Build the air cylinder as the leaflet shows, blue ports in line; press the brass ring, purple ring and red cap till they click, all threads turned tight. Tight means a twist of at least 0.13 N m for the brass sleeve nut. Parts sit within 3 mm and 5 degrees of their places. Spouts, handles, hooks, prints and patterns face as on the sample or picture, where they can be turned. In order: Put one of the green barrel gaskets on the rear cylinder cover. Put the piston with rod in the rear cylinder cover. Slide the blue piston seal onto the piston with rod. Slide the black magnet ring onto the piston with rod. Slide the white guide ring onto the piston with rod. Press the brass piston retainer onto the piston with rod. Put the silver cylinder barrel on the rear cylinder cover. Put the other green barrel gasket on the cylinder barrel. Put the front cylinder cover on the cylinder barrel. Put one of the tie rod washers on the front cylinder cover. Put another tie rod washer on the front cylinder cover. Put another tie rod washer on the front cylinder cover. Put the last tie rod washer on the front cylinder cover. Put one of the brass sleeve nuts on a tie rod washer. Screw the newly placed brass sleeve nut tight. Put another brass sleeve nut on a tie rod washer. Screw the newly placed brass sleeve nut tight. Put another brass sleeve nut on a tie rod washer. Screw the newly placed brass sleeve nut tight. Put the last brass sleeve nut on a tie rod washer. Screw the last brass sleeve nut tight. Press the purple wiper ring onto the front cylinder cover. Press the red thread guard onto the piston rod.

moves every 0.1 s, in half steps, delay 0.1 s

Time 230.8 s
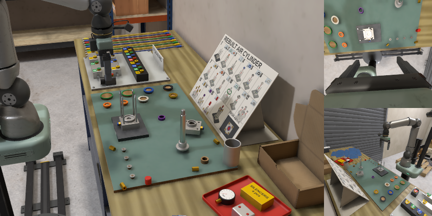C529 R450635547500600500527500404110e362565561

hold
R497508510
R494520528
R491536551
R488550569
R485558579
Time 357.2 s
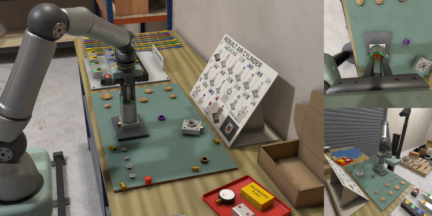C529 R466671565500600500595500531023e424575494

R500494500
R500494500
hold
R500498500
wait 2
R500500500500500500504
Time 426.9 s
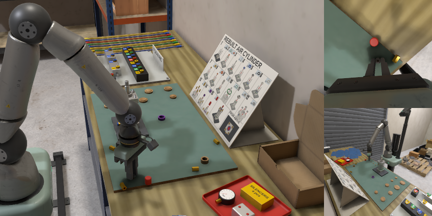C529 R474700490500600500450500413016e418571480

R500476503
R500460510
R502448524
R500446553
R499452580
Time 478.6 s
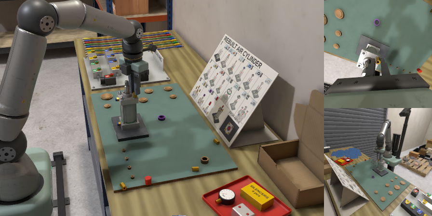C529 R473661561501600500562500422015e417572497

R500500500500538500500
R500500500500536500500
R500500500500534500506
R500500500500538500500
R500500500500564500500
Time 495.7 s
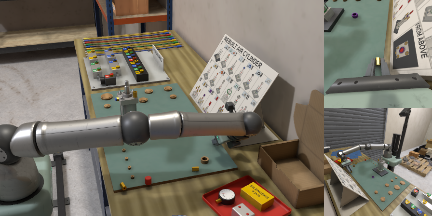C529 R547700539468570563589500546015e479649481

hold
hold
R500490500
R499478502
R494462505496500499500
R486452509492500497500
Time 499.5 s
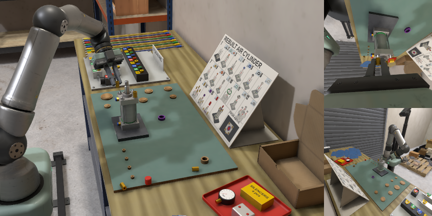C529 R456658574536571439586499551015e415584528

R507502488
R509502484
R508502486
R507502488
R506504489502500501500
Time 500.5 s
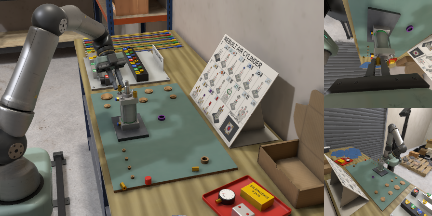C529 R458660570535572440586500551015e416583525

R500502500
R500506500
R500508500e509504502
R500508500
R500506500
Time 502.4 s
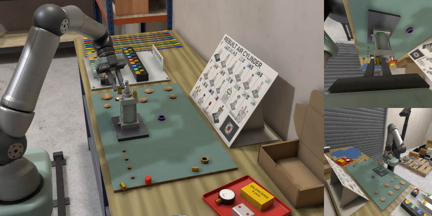C529 R458662570534575443586500551020e417582523

R500500500531500519500
R500498500531500519500
R500498500531500519500
R500500500533500520500
R500500500531500519500
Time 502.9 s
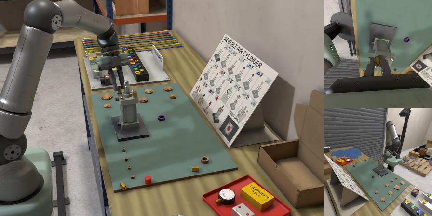C529 R458662570519593468586500551020e415576510

R501500498531500519500
R500498500531500519500
R500498500526500515500
R500498500519500512500
R500500500511500506500
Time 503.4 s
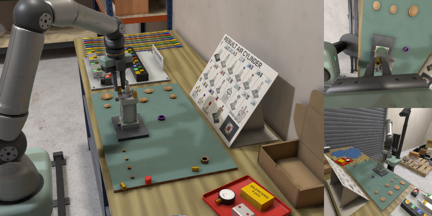C529 R458662570503600495586500551020e413572499

R500500500
hold
hold
R500500500499456502500
R500500500499414502500
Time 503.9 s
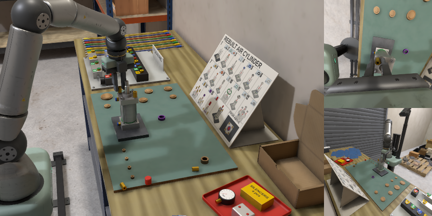C529 R458662570501600500586499551020e413571498

R501500498500400500500
R498498499500398500500
R500500500500398500500
R502500501500398500500
R500500500500398500500
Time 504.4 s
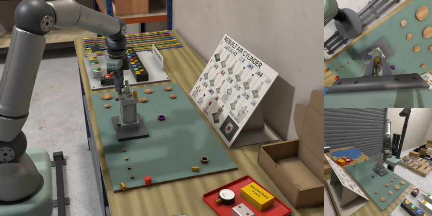C529 R458662570500600500513500599020e416572496

R500498500500404500500
R500500500500440500500
R500500500
hold
hold
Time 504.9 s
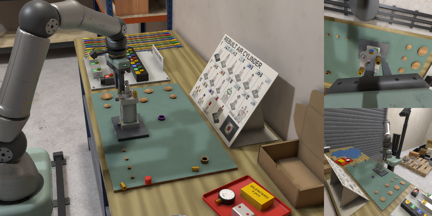C529 R458661570500600500449500586020e419573494

R500500500500500500496
hold
R500500500500500500496
hold
R501500498500500500497
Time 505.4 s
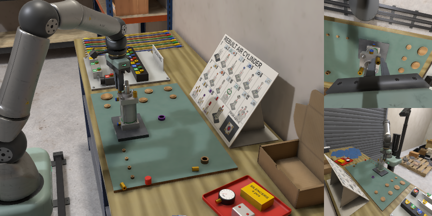C529 R458661570500600500449500586013e419573494

hold
R501500498500508500497
R501500498500544500497
R501500498500582500497
R500500500500600500497
R500500500500602500497
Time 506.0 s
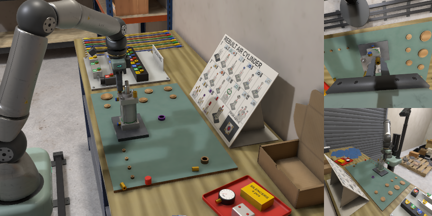C529 R458661570500600500489500599013e417572495

R500500500500602500497
R501500498500602500497
R501500498500602500497
R500500500500602500497
R500500500500602500497
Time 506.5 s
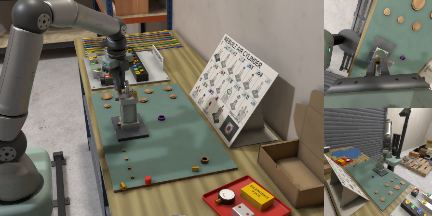C529 R458661570500600500577500564013e413571497

R500500500500602500497
R500500500500602500497
R500500500500602500497
R501500498500602500497
R501500498500600500497
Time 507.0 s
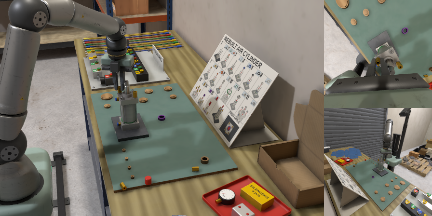C529 R458661570500600500596500472013e411571499

R501500498500600500497
R501500498500602500506
R501500498500602500500
R501500498500602500500
R501500498500602500500
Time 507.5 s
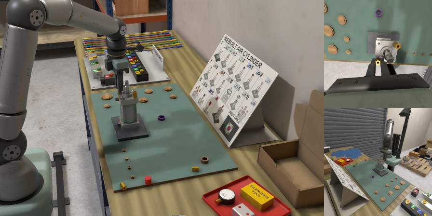C529 R458661570500600500532500405013e408571501

R501500498500602500500
R501500498500602500500
R501500498500602500500
R501500498500600500500
R501500498500602500500
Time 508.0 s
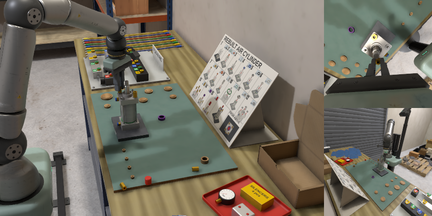C529 R458661570500600500439500421013e406571503

R501500498500602500500
R501498498500602500500
R501498498500602500500
R501498498500594500500
R501498498500558500500
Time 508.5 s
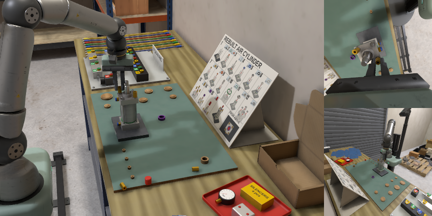C529 R458662570500600500400500505013e405571504

R501498498500520500500
hold
hold
hold
R501498498500498500510
R501498498500498500507
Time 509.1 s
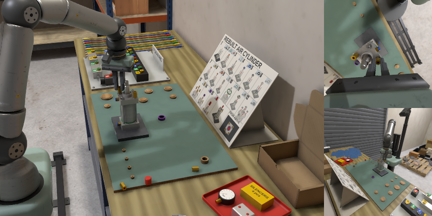C529 R458662570500600500403500523013e404571505

hold
hold
R499500502500476500500
R500500500500434500500
R500500500500404500500
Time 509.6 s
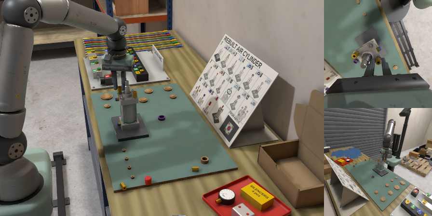C529 R458661570500600500400500508020e404571504

R500500500500396500500
R500500500500396500500
R500500500500396500500
R500500500500394500500
R500500500500394500500
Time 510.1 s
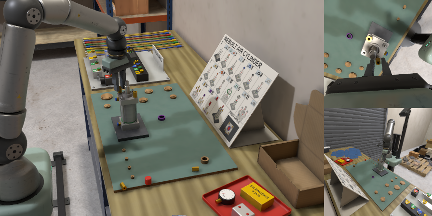C529 R458661570500600500439500421020e406571503

R500500500500396500500
R500500500500396500500
R500500500500394500500
R500500500500394500500
R500500500500396500500
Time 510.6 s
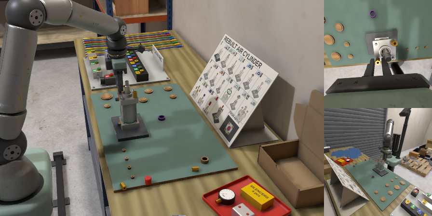C529 R458661570500600500535500406020e408571501

R500500500500396500500
R500500500500396500500
R500500500500394500500
R500500500500394500500
R500500500500396500500
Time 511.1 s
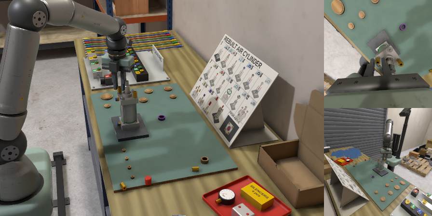C529 R458661570500600500598500479020e410571500

R500500500500396500500
R500500500500396500500
R500500500500396500500
R500500500500396500500
R500500500500394500500e515502487
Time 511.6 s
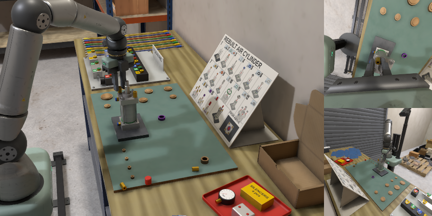C529 R458661570500600500570500571020e413571498

R500498500500394500500
R501500498500396500500
R500500500500396500500
R500500500500420500500
R500500500500462500500
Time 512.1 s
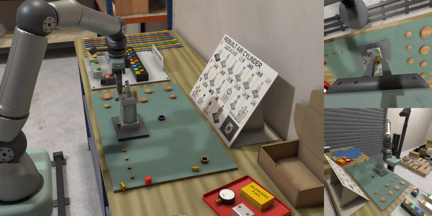C529 R458661570500600500480500598020e417572495

hold
hold
R500500500502500501496
hold
R500500500500500500496
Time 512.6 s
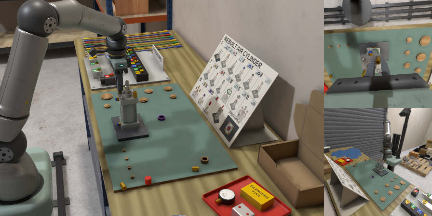C529 R458661570499600500470500596016e418572495

hold
R501500498500500500497
hold
R501500498498508499497
R501500498498546499497
R501500498500586500497
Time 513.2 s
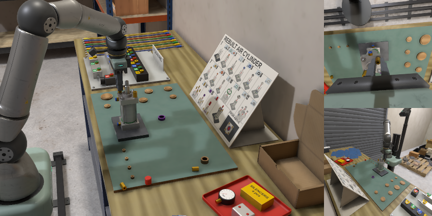C529 R458661570500600500477500597013e417572495

R500500500500602500497
R500500500500606500497
R501500498500606500497
R501500498498604499497
R501500498498606499497
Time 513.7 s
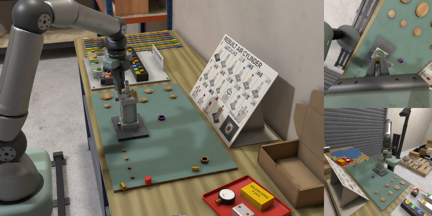C529 R458661570500600500568500573013e414571497

R500500500500606500506
R500500500500606500500
R500500500500606500500
R501500498500604500500
R501500498500604500500
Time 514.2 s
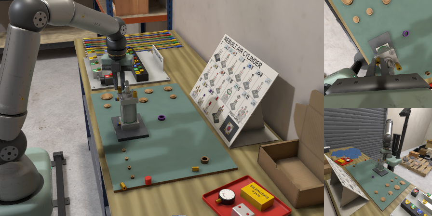C529 R458661570500600500598500481013e411571499

R501500498500606500500
R501500498500606500500
R501500498500606500500
R501500498500606500500
R501498498500604500500
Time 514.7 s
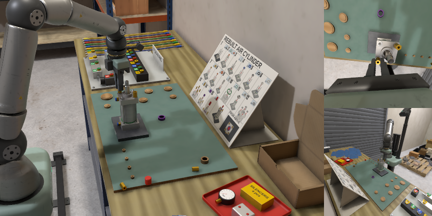C529 R458661570500600500536500407013e408571501

R501498498500604500500
R501498498500606500500
R501498498500606500500
R501498498500606500500
R501498498500604500500
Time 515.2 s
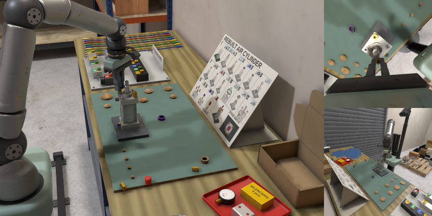C529 R458661570500600500441500420013e406571503

R501498498500604500500
R501498498500606500500
R501498498500606500500
R501498498500598500500
R501498498500560500500
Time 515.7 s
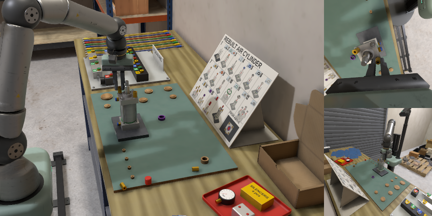C529 R458661570500600500400500507013e405570504

R501498498500520500500
hold
hold
R501498498500500500510
R501498498500500500507
hold
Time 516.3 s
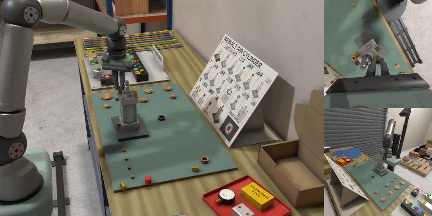C529 R458661570500600500403500525022e404570505

hold
R499500502500474500500
R499500502500432500500
R500500500500404500500
R501500498500396500500
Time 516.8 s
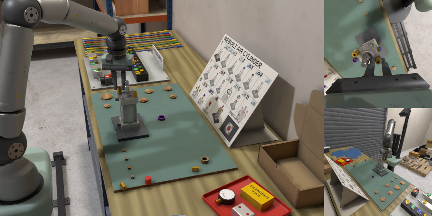C529 R458661570500600500400500500020e404570504

R500500500500396500500
R500500500500396500500
R500500500500394500500
R500500500500394500500
R500500500500396500500
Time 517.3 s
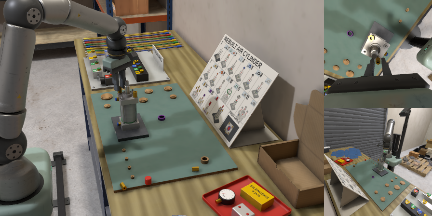C529 R458661570500600500446500416020e406570503

R500500500500396500500
R500500500500394500500
R500500500500394500500
R500500500500396500500
R500500500500396500500
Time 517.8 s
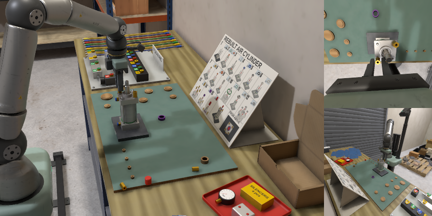C529 R458661570500600500542500409020e408571501

R500500500500394500500
R500500500500394500500
R500500500500396500500
R500500500500396500500
R500500500500396500500
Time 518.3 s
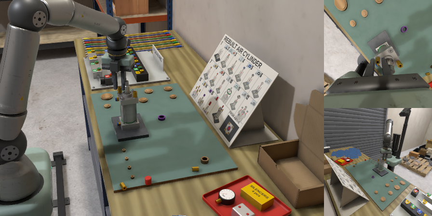C529 R458661570500600500599500487020e410571499

R500502500500396500500
R500502500500394500500
R500500500500394500500
R500498500500396500500
R500500500500396500500
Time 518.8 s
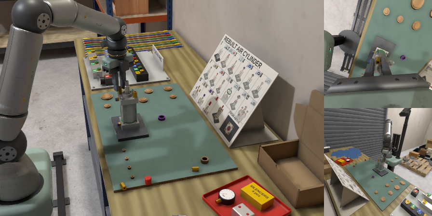C529 R458661570500600500564500577020e413571498

R500500500500396500500e518504486
R500500500500394500500
R501500498500418500500
R500500500500462500500
hold
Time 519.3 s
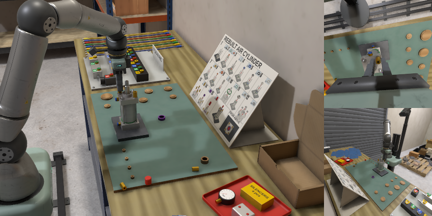C529 R458661570500600500476500597020e417572495

hold
R500500500502502501496
hold
R500500500500500500500
R500500500498500499496
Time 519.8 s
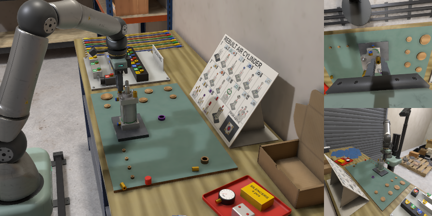C529 R458661570499600500473500596016e418572495

hold
R500500500500500500497
hold
R500500500500500500497
R500500500500508500497
R500500500500544500497
R500500500500584500497
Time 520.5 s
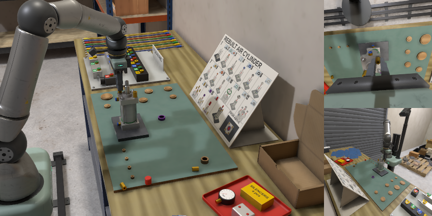C529 R458661570500600500475500597013e417572495

R500500500500602500497
R500500500500604500497
R500500500500604500497
R500500500500606500497
R500500500500606500497
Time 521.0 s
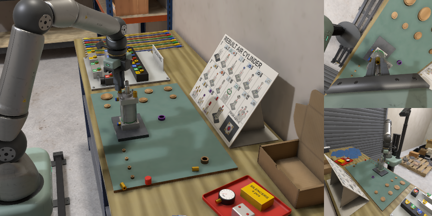C529 R458661570500600500561500579013e414572497

R500500500500604500497
R500500500500604500497
R500500500498606499497
R500500500500606500497
R500500500500604500506
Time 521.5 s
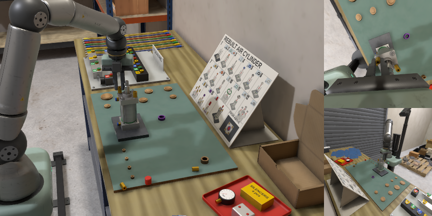C529 R458661570500600500600500490013e411571499

R500500500500604500500
R503500500500606500500
R503500500500606500500
R503500500500604500500
R501500498500604500500
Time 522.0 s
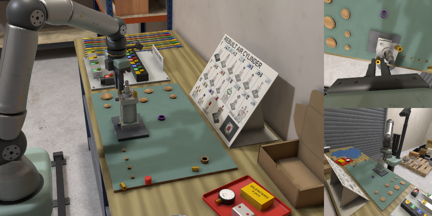C529 R458661570500600500545500411013e408571501

R501500498500606500500
R501500498500606500500
R501498498500604500500
R501498498500604500500
R501498498500606500500
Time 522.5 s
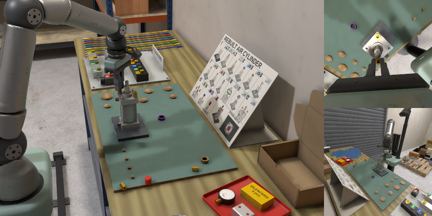C529 R458661570500600500449500414013e406571503

R501498498500606500500
R501498498498604499500
R501498498500604500500
R501498498500598500500
R501498498500560500500
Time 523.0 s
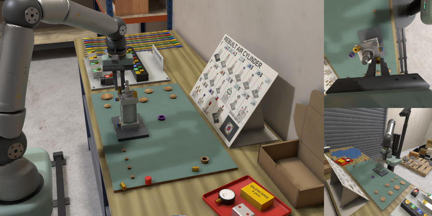C529 R458661570500600500400500497013e405570504

R501498498500520500500
hold
hold
R501498498498500499510
R501498498498500499507
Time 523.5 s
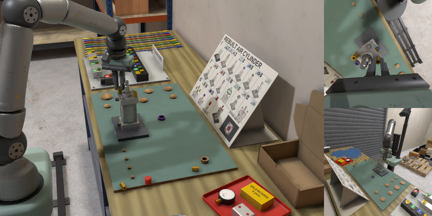C529 R458661570500600500403500525013e404570504

hold
hold
hold
hold
hold
hold
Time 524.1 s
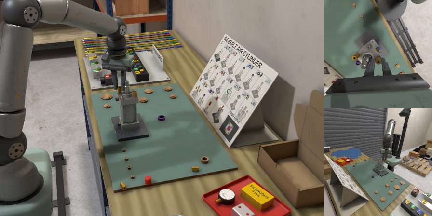C529 R458661569500600500403500525020e404570504

R499500502500474500500
R500500500499432502500
R500500500499404502500
R500502500500396500500
R500500500502396501500
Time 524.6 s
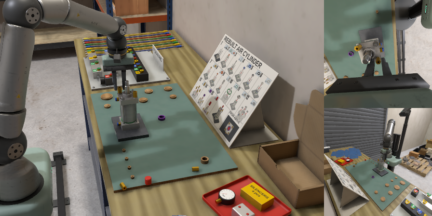C529 R458661570500600499404500471020e405571504

R500500500500396500500
R500500500500396500500
R498500499500394500500
R500500500500394500500
R500500500500396500500
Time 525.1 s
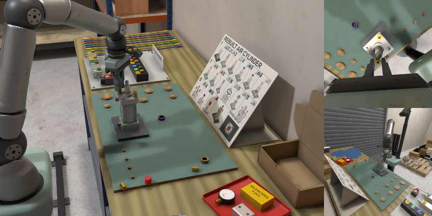C529 R458661569500600500473500404020e407571502

R500500500500396500500
R500500500500396500500
R500500500500396500500
R500500500500394500500
R500500500500394500500
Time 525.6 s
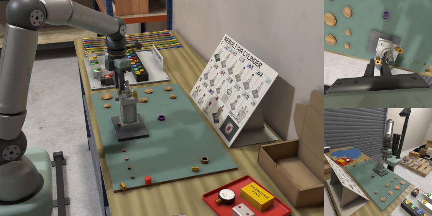C529 R458661570500600500567500425020e408571501

R500500500500396500500
R500500500500396500500
R500500500498394499500
R500500500498394499500
R500500500500396500500
